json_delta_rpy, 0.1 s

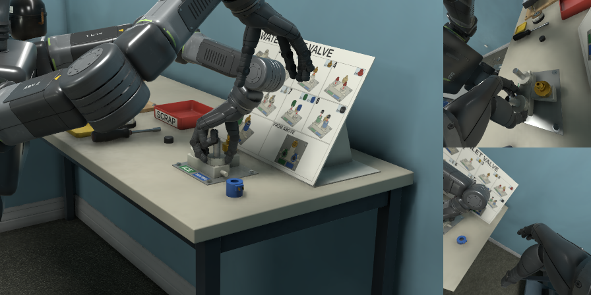R 541 -221 282, 0 0 -100, 92 38 0, 96, tips 15 -12 123, 21 106 124, 4 106 125, -13 107 122, -28 104 102. L 493 50 45, -1 -1 -100, 86 -51 0, 34, tips 18 -23 124, 25 -72 125, 6 -71 125, -10 -43 56, -22 -42 51. Camera 261 -1452 564, 15 94 -31, 99 -16 1

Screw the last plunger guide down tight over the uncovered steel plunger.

{"left": {"position": {"x": 0.1, "y": 0.5, "z": 0.5}, "rotation": {"roll": 0.1, "pitch": -0.1, "yaw": 0.7}, "grip": 0.21, "thumb": {"thumb_x": 1.9, "thumb_y": 7.5, "thumb_z": 1.5}, "index": {"index_x": 0.5, "index_y": -3.6, "index_z": 0.5}, "middle": {"middle_x": 0.0, "middle_y": -2.5, "middle_z": 0.5}}}
